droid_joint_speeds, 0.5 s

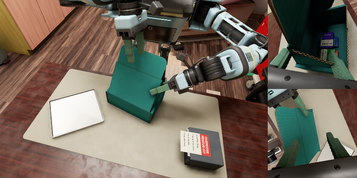R joints 150 16 -81 76 -80 92 -11, 588 -26 299, 27 21 -94, 94 -28 21, 61. L joints 122 43 -81 97 -62 47 -80, 590 62 142, 15 -82 -56, -79 24 -57, 75. Torso joints 254. Base. Camera 983 32 626, -61 -9 -79, -19 98 3

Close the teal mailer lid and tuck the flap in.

[-0.08, 0.04, -0.03, 0.18, -0.03, -0.07, 0.17, 0.44, 0.00, 0.00, 0.00, 0.00, 0.00, 0.00, 0.00, 0.34, 0.000, 0.000, 0.000, 0.000]
